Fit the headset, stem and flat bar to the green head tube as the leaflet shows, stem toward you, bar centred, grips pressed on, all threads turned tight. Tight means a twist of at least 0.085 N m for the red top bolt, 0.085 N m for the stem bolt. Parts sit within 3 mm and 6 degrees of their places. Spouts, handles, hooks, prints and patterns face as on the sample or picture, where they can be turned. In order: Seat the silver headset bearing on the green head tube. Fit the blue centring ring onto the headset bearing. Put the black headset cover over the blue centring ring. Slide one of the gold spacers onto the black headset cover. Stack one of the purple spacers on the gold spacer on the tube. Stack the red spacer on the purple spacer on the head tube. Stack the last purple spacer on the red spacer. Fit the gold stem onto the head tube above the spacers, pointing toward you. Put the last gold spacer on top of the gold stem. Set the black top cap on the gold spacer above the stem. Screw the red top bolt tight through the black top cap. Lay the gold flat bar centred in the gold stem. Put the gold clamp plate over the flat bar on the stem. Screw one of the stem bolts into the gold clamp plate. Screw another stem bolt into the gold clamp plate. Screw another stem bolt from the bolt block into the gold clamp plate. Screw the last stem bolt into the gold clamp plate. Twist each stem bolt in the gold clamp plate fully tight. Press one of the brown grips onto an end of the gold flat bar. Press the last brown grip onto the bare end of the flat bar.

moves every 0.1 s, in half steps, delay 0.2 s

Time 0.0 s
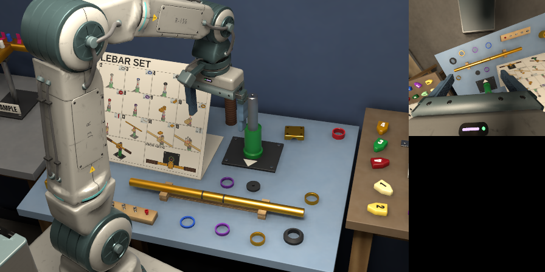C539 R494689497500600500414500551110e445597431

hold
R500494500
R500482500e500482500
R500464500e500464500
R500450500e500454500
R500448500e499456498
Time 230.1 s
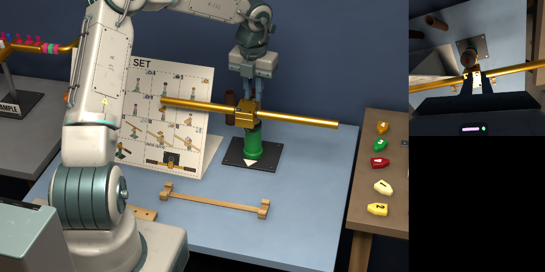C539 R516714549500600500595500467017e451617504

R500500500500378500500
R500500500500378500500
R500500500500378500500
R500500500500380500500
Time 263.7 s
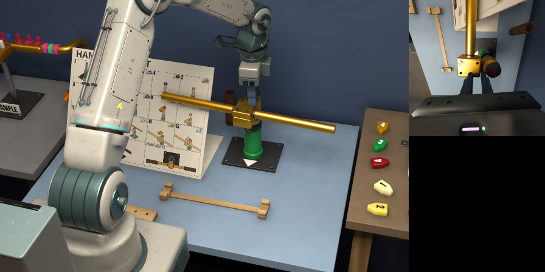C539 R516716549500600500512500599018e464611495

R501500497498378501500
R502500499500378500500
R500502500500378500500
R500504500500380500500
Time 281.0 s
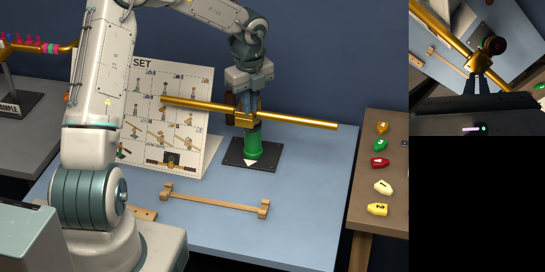C539 R513717540499600500596501529009e451611499

R500494500500618500500
R502490499500620500500
R500488500500612500500
R499490498500572500500
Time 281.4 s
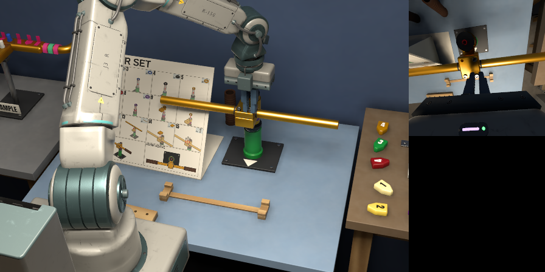C539 R513716540500600500585500447009e445615503

R499490498500528500500
hold
R501492497500500500500
hold
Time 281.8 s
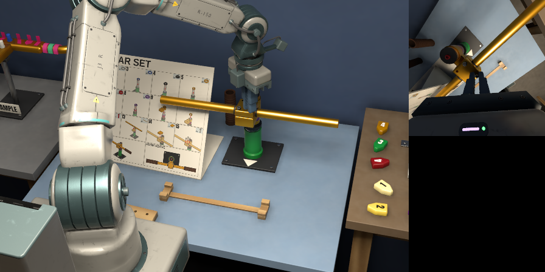C539 R513716540500600500555500417009e443617505

R501492497502500499510
R501492497502500499508
hold
hold
R498502501498490501500
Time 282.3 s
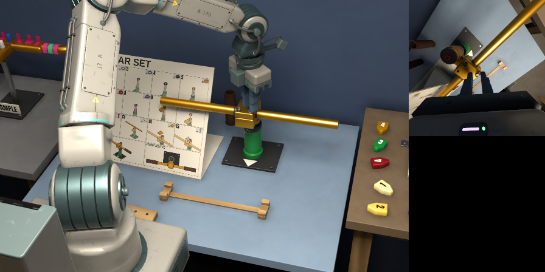C539 R513714540500600501555501416017e443617505

R499500498498452501500
R500498500500408500500
R500498500500384500500
R500496500500380500500
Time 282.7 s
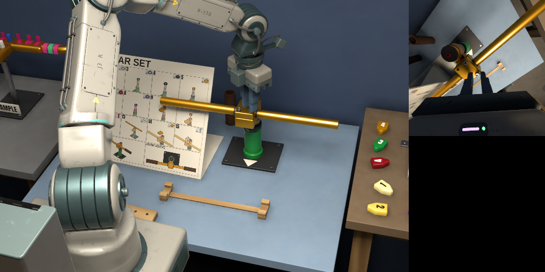C539 R513715540500600500572500430017e445615503

R500498500500380500500
R500500500502380499500
R500500500500380500500
R500500500500380500500
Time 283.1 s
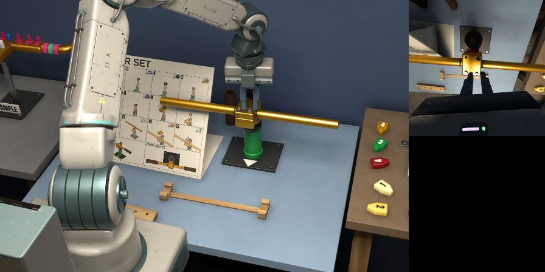C539 R513714540500600500600500509017e451609497

R500500500500380500500
R500500500500380500500
R500500500500380500500
R500500500500380500500
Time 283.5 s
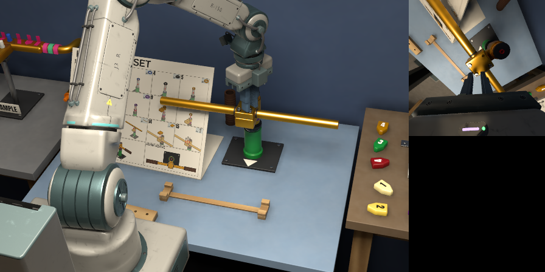C539 R513714540500600500558500581017e458606492

R500502500500380500500
R500500500500380500500
R500500500500380500500
R500500500500380500500
